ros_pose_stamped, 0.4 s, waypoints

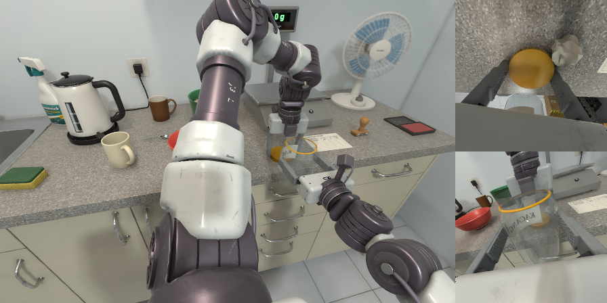R 368 485 78, 0 100 -7, 100 0 0, 93. L 381 602 16, 0 0 -100, 98 -21 0, 81. Camera 74 90 433, 18 79 -59, 97 -23 0
right_pose: {position: {x: 0.3683, y: 0.4850, z: 0.0783}, orientation: {x: -0.518, y: -0.518, z: -0.480, w: 0.482}}
right_gripper: {position: 0.0930}
left_pose: {position: {x: 0.3813, y: 0.6015, z: 0.0162}, orientation: {x: 0.776, y: 0.630, z: 0.000, w: 0.001}}
left_gripper: {position: 0.0810}

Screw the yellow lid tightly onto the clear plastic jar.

right_pose: {position: {x: 0.3691, y: 0.4849, z: 0.0780}, orientation: {x: -0.521, y: -0.517, z: -0.480, w: 0.481}}
right_gripper: {position: 0.0880}
left_pose: {position: {x: 0.3752, y: 0.6014, z: 0.0505}, orientation: {x: 0.776, y: 0.630, z: 0.001, w: 0.001}}
left_gripper: {position: 0.0730}
